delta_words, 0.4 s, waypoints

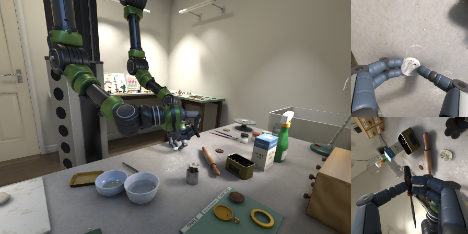R 79 186 544, 75 48 45, -61 77 18, 5, tips 0 -12 128, 12 11 130, -12 10 130. L 26 358 749, 0 100 0, 51 0 -86, 28, tips 0 23 128, 12 -21 131, -12 -22 131. Base. Camera 360, 1 25 97, 100 -5 0

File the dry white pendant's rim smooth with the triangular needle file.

R right 0 close 5t500508495i500491494m500492495 L left 1 down 1 away 1 tipaway 0 close 15t500495499i500504498m500505499 B500500500
